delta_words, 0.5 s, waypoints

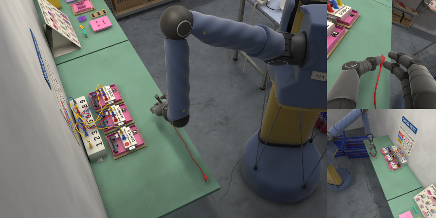R -124 1294 1084, -26 60 76, 85 -24 47, 8, tips 0 -10 172, 15 27 178, -15 15 177. Base. Camera 1375, -6 78 63, 100 8 0

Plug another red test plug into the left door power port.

R left 38 up 43 near 49 tipnear 26 cw 20 tipleft 8 close 8t500511494i500500500m500480491 B500500500
